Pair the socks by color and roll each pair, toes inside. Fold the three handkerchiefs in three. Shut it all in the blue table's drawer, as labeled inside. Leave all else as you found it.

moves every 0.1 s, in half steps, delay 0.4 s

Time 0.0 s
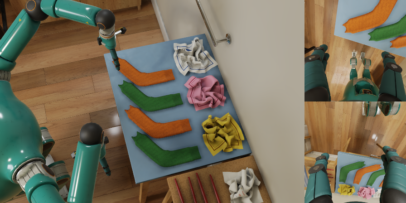C566 R465802330501600500450500587126t500425646i512574647m488574647e450767260 L467811442500600500549500413126t500575645i512426647m488426647e399771467

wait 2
R500502500 L500502500
Re501494498 Le499494502
Re500488496 Le497488501
Re500484496 Le497486501
Re503484495 L500504500e498486504
Re503480495 Le496482503
R500502500e501478494 Le496480503
Re501476494 Le496480503
Re501472494 Le496478503
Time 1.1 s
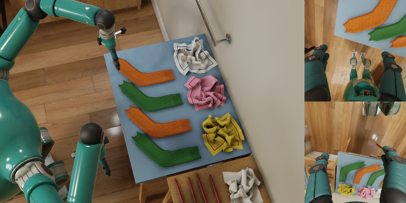C566 R465802330501600500450500587126t500425646i512574647m488574647e450764259 L467811442500600500549500413126t500575645i512426647m488426647e399768467

Re501470494 Le496476503
Re501468494 Le496474503
Re500468496 Le497474501
Re500468496 Le497476501
Re499466497 Le499476502
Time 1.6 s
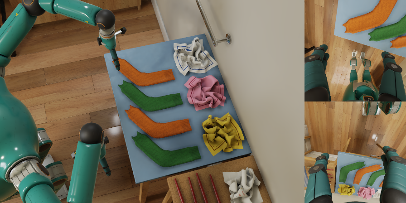C566 R465802330501600500450501587126t500425646i512574647m488574647e450757257 L467811442500600500549500413126t500575645i512426647m488426647e398762468

Re497462496 Le499474502
Re496458498 Le498474499
R498500499e496456500 Le498474499
Re494452503 Le498472499
Re493452505 Le498474499
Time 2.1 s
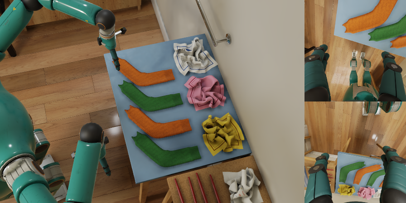C566 R465802329501600500450501587126t500425646i512574647m488574647e450747256 L467811442500600500549500413126t500575645i512426647m488426647e398755468

R500500500e493456505 Le499478497
Re494460506 L498500499e499480497
R500498500e494464506 Le499482497
Re494468506 L500498500e499486497
R500498500e495476504 L499498502e499490497
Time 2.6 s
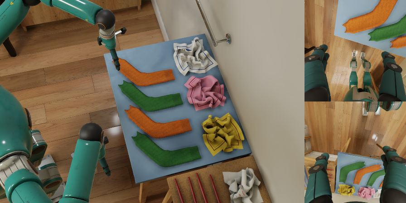C566 R465802329501600499450501587126t500425646i512574647m488574647e449737257 L467811442500600500550500413126t500575645i512426647m488426647e397749467

R500496500e498482504 Le498490499
Re499490502 L500498500
hold
R500500500
hold
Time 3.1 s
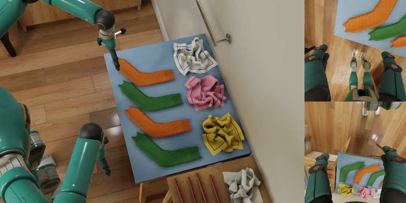C566 R465802329501600499450501587126t500425646i512574647m488574647e447727259 L467811442500600500550500413126t500575645i512426647m488426647e397745467

hold
hold
B502500499
B511498493
B524496483
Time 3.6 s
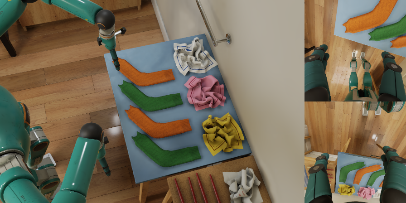C566 R465802329501600500450501587126t500425646i512574647m488574647e447726259 L467811442500600500550500413126t500575645i512426647m488426647e397745466

B537493473
B548491466
B556489461
B560488459
B560488458
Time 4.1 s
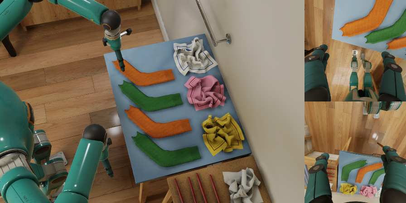C566 R470802328501600500453501588126t500425646i512574647m488574647e449726259 L476810441501600500547500412126t500575645i512426647m488426647e404744467

B555489461
B548491466
B538493473
B525496482
B511498492
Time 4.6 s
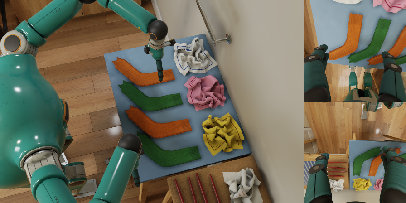C566 R497802320501600500467501594126t500425646i512574647m488574647e464726255 L520811431500600500533500406126t500575645i512426647m488426647e450744468

hold
hold
hold
hold
hold
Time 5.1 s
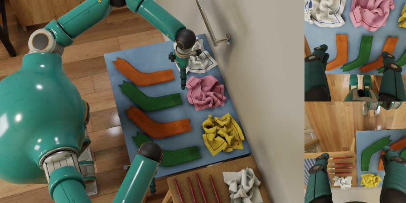C566 R509802315500600499474501596126t500425646i512574647m488574647e473726251 L540811423500600500526500403126t500575645i512426647m488426647e478744465

hold
hold
L495500497500504500500t500493500i500507500m500507500
L489500492500508500500t500488500i500512500m500512500
L481500485500512500500t500489500i500511500m500511500
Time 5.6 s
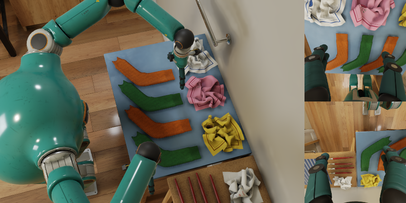C566 R508802315501600499474501596126t500425646i512574647m488574647e473726251 L539811424500600500526500403126t500575645i512426647m488426647e477744465

L475502479500514500500t500491500i500511500m500511500
L471504477500518500500t500493500i500511500m500511500
L470504476500520500500t500494500i500511500m500511500
L470504476500520500500t500494500i500511500m500511500
L471506477500520500500t500494500i500511500m500511500
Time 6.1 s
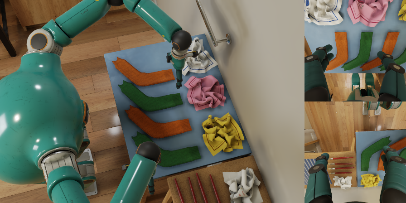C566 R508802315501600499474501596126t500425646i512574647m488574647e473726251 L536811421500600500519500402108t500563646i512438647m488438647e477744466

L472508476500518500500t500493500i500511500m500511500
L471510477499518502500t500492500i500511500m500511500
L470510476499520502500t500491500i500512500m500512500
L471512477500520500500t500491500i500512500m500512500
L471512477500520500500t500491500i500505500m500505500
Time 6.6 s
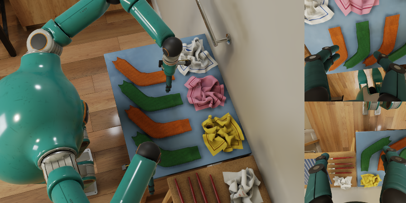C566 R508802315501600499474501596126t500425646i512574647m488574647e473726251 L527813414501600500500500400078t500552646i512457647m488457647e475743467

L472514476500520500500t500491500i500505500m500505500
L472514476500518500500t500489500e502498496
L471514477500518500500t500497499i500504499m500504499e503498495
L473514478500520500500t500488497i500511497m500511497e502498496
L474516477499520502500t500497499i500502499m500502499
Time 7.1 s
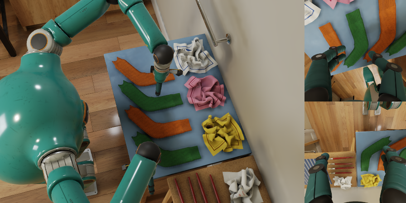C566 R508802315501600499474501596126t500425646i512574647m488574647e473726251 L519816408500600501481501402052t500539646i512469647m488469647e475744467

L474514477499520502500t500489498i500506499m500506499
L473516478498518499500t500501501i500495501m500495501
L473518478498516499500
L473520478500516500500i500495501m500495501
L474522477500516500500
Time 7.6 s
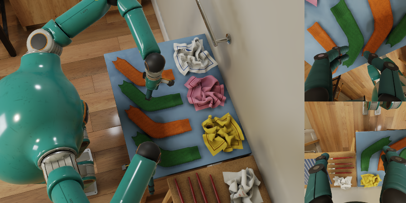C566 R508802315501600499474501596126t500425646i512574647m488574647e473726251 L511820402500600500463500407033t500528644i512477645m488477645e477744466

L476524478500514500500
L475526479500514500500
L475530479500514500500
L476534478500516500500
L476534478500516500500
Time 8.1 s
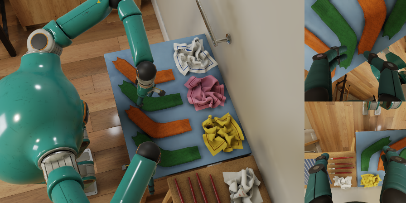C566 R508802315501600499474501596126t500425646i512574647m488574647e473726251 L505825397500600500451500413039t500529645i512473646m488473646e478746464

L476534478500514500500
L478536479500514500500e514512478
L480534482500512500500e513516480
L484528484500510500500e511516483
L486522488499508502500
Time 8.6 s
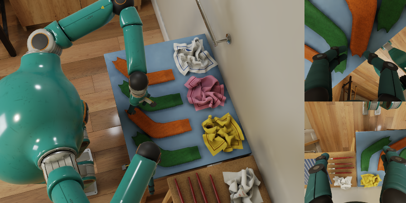C566 R508802315501600499474501596126t500425646i512574647m488574647e473726251 L497835391500600500438501421039t500529645i512473646m488472646e483752459

L491514491498506499500
hold
hold
hold
hold
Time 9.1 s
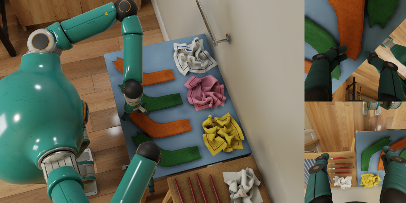C566 R508802315501600499474501596126t500425646i512574647m488574647e473726251 L493842387500600500431500427039t500529645i512473646m488472646e485755455

R503500499502502501500
R508498498503504499500
R516496495505506498500
R523496492508510498500e497522480
R527496492513512498500e496528477
R530498491514512499500e498534474
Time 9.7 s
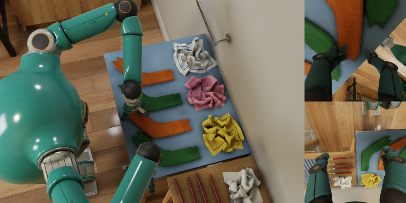C566 R509802315501600501475500597126t500425646i512574647m488574647e473727251 L493842387501600500431500427039t500529645i512473646m488472646e485755455

R534500491514514499500e502540471
R539502492516516500500e505546473
R542506494518516501500e508554473
R542510498520514502500e518562480
R544516503519512503500e525564484
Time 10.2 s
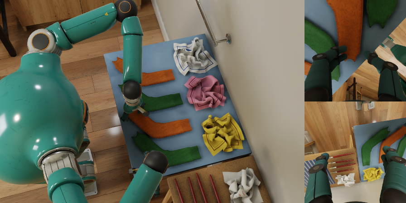C566 R517801313503599512486489598126t500425646i512574647m488574647e473735244 L493842387501600500431500427039t500529645i512473646m488472646e485755455

R543522512519512506500e532566492
R543530521519510508500e540568502
R542532532516506509500e549570511
R540534544513502509500e559562525
R535538556510498510500e561554534
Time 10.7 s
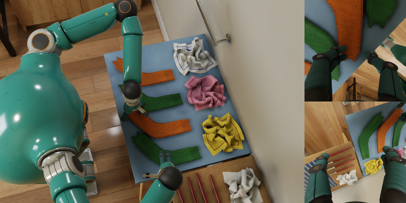C566 R528805313503596529499471596126t500425646i512574647m488574647e478752239 L493842387501600500431500427039t500529645i512473646m488472646e485755455

R531538567506494510500e568550546
R528536574502492508500e569540556
R522536580498490508500e569528565
R518530583494488503500e565514572
R513526585490486501500e562504578
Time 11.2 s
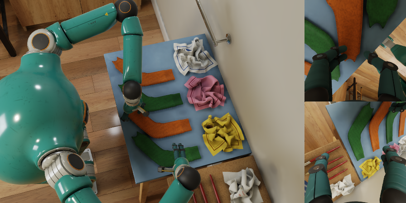C566 R538813324495592539504461592126t500425646i512574647m488574647e490766244 L493842387501600500431500427039t500529645i512473646m488472646e485755455

R510524581488486500500e555496578
R508518577486486497500e549488581
R507512570483486493500e544478586
R505512562481488492500e535474578
R507508554481488489500e528470574
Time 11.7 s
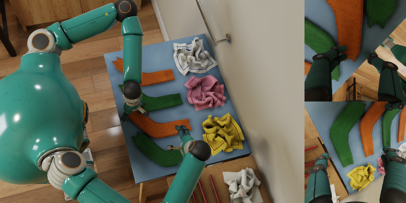C566 R543823348485593532494467594126t500425646i512574647m488574647e512773267 L493842387500600500431500427039t500529645i512473646m488472646e485756455

R508500548482488488500e521466571
R508500539483490486500e514466562
R508496532484492487500e510470556
R509496525486494488500e506474547
R507496520490496490500e503478536
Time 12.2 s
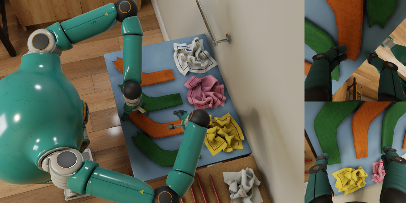C566 R545826365489598514481484597126t500425646i512574647m488574647e522765288 L493842387500600500431500427039t500529645i512473646m488472646e485755455

R507492515493496492500e501478528
R504498509494498494500e500486521
hold
hold
hold
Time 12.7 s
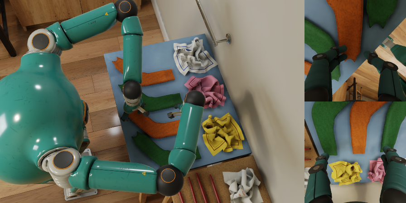C566 R548824371499600502474498597126t500425646i512574647m488574647e523758300 L493842387501600500431500427039t500529645i512473646m488472646e485755455

L500500500
hold
Rt500506500i500494500m500494500
R500504500t500512500i500488500m500488500
R500506500t500511500i500489500m500489500
R500508500t500509499i500490499m500490499 L500502500
R500510500t500507500i500489500m500489500 L500504500
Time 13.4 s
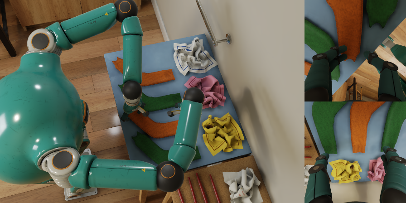C566 R548824372500600500474500597126t500427646i512572647m488572647e523757301 L493842387501600500431500427039t500529645i512473646m488472646e485755455

R500514500t500506500i500489500m500489500 L500504500
R500514500t500506500i500488500m500488500 L500502500
R500514500t500507500i500489500m500489500 L500502500
R500514500t500507500i500489500m500489500 L500504500
R500514500t500508500i500488500m500488500
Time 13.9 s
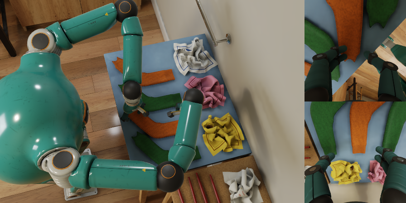C566 R548826371500600500474500597097t500441646i512555647m488555647e523758301 L493843387500600500431500427039t500529645i512473646m488472646e485756455

R500512500t500509500i500488500m500488500 L500502500
R500512500t500509500i500488500m500488500 L500502500
R500512500t500509500i500495500m500495500 L500504500
R500514500t500510500i500495500m500495500 L500504500
R500514500t500512500
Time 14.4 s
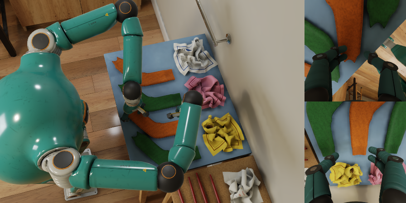C566 R548830371500600500474500597066t500453646i512536647m488536647e524761302 L493843387501600500431500427039t500529645i512473646m488472646e486756455

R500514500t500504499i500495499m500495499 L500502500
R500512500t500502500i500499500m500499500 L500504500
R500512500t500505499i500497499m500497499
R502512501t500513497i500492498m500492498 L500502500
R500514500t500503500i500501500m500501500 L500504500
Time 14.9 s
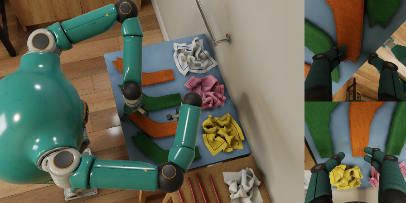C566 R548834371500600500474500597043t500468646i512528647m488528647e524763302 L493844387501600500431500427039t500529645i512472646m488472646e486757455

R500514500
R500514500 L500504500
R500512500
R500512500 L500502500
R500514500 L500502500
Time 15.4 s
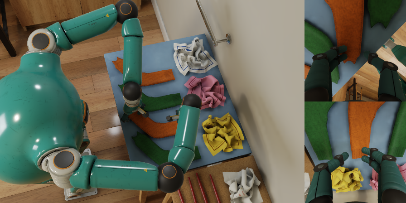C566 R548838371500600500474500597035t500473645i512525646m488525646e524765302 L493845387501600500431500427039t500529645i512473646m488472646e486757455

R500514500 L500504500
R500512500 L500504500
R500514500 L500504500
R500514500
R500514500 L500502500
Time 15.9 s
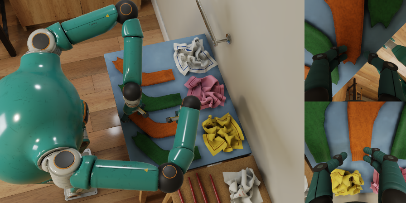C566 R548841371500600500474500597039t500472645i512527646m488527646e524766302 L493846387501600500431500427039t500529645i512472646m488472646e486758455

R500512500 L500502500
R500512500 L500504500
R500512500 L500504500
R500512500e501498503
R500510500 L500502500
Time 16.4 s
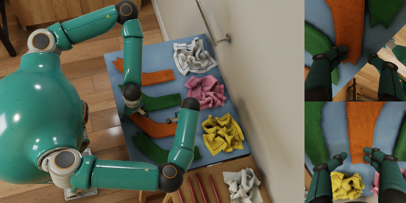C566 R548845371500600500474500597039t500472645i512527646m488527646e524769303 L493847387501600500431500427039t500529645i512472646m488472646e486758455

R500506500
hold
R500502500
hold
hold
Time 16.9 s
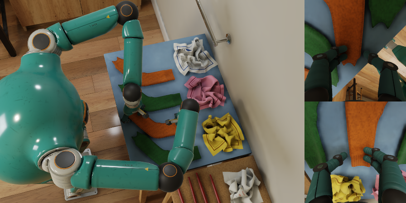C566 R548847371500600500474500597039t500472645i512527646m488527646e524769303 L493847387501600500431500427039t500529645i512473646m488472646e486759455

R500502500 L500502500
R500504500 L498504499
R500504500 L498506499
R500504500 L500506500
hold
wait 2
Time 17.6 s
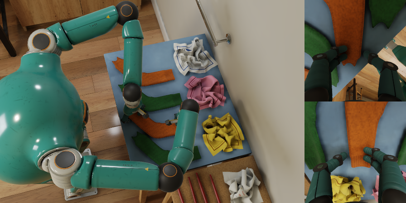C566 R548848371500600500474500597039t500472645i512527646m488527646e524770303 L493848387501600500431500427039t500529645i512472646m488472646e486760455

R500502500
Li500499501m500499501
R500504500
hold
R500504500
Ri500501500m500501500 Lm500498500
hold
Ri500502501m500502501 Li500498500
Rt500504500i500497501m500497501 Lt500496500i500504500m500503500
Rt500505500i500496501m500496501 Li500505500m500504500
Rt500505500i500495500m500495500 Lt500495500i500505500m500504500
Rt500505500i500495500m500495500 Lt500496500i500505500m500504500
Rt500505500i500495500m500495500 Lt500496500i500505500m500504500
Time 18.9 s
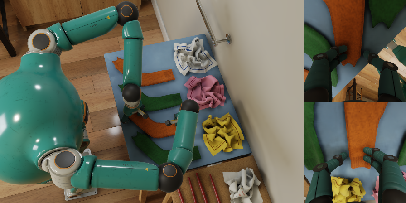C566 R548849372500600501474499597039t500472645i512527646m488527646e524770303 L493848387501600500431501427039t500529645i512472647m488472646e486760455

Rt500505500i500495500m500495500 Lt500496500i500505500m500504500
Rt500505500i500495500m500495500 Lt500496500i500505500m500504500
Rt500505500i500495500m500495500 Lt500496500i500505500m500504500
Rt500505500i500495500m500495500 Lt500496500i500505500m500504500
Rt500505500i500496500m500495500 Lt500496500i500505500m500504500
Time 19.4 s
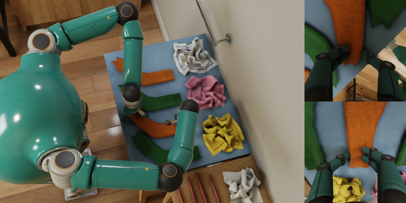C566 R548849372500600501474499597024t500480645i512521647m488521647e524770303 L493848387501600500431501427026t500522645i512479646m488478646e486760455

Rt500505500i500496500m500496500 Lt500496500i500505500
R501504498t500505500i500496500m500496500 Lt500496500i500504500m500503500
Rt500505500i500496500m500496500 Lt500496500i500504500m500503501
Rt500505500i500496500m500496500 Lt500496500i500504500m500503501
Rt500505500i500496500m500496500 Lt500496500i500504500m500504500
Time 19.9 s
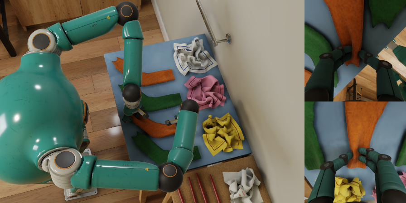C566 R548849372500600501474499597009t500487645i512514646m488513646e524770303 L493848387501600500431500427014t500516645i512486646m488484646e486760455

Rt500505500i500496501m500496501 Lt500496500i500505500m500504500
Rt500506499i500496500m500496500 Lt500496500i500505500m500504500
Rt500504499i500495500m500495500 Lt500496500i500505500m500504500
Rt500502498i500494499m500493499 Lt500495500i500505500m500504500
Rt500508497i500495498m500495498 Lt500495500i500506500m500504501
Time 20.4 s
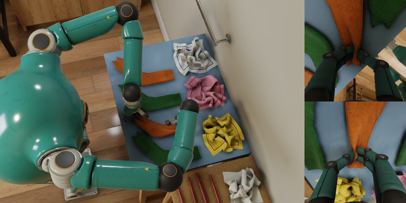C566 R548849372500600501474499597000t500493646i512510646m488509646e524770304 L493848387501600500431500427004t500511645i512491646m488488646e486760455

Rt500519491i500487494m500487494 Li500501499m500505500
Rt500529483i500481489m500480489 Lt500499499m500506500
Rt500530480i500478488m500477487 Lm500507499
Lt500486494i500511496m500509496
Ri500480489 Lt500476487i500519491m500515491
Lt500468480i500524487m500521487
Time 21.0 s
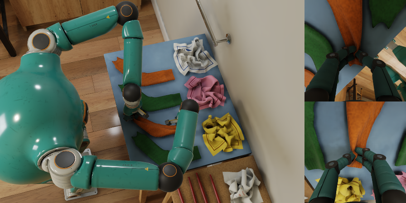C566 R548849372500600501474499597000t500494647i512506647m488507647e524770304 L493848387501600500431500427000t500508647i512494648m488493648e486759455

hold
hold
Lt500471481
hold
hold
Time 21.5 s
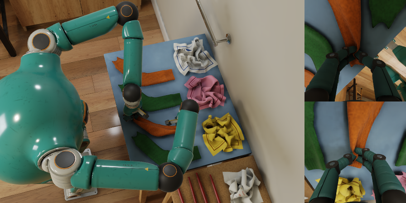C566 R548849372500600501474499597000t500495646i512505646m488507647e524770304 L493848387501600500431500427000t500506646i512496647m488494647e486760455

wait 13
R501496498 L500494500
R501486498 L500484500
R499470502 L499470502
R500460504 L497460505
R499456506 L498456508
R497458510 L499458511e487466511
R495460518 L496460516
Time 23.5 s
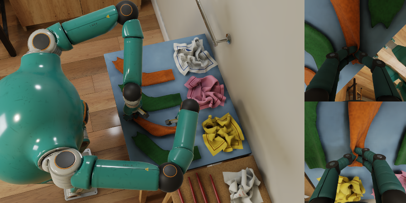C566 R548847372500600500474500597000t500495646i512505646m488507647e524769303 L493846387500600500431500427000t500506646i512496647m488495647e486759455

R493462526 L494460524
R490464531 L489464533
R489466537 L488468539
R490476540 L489476542
R489484542e498488538 L489484542
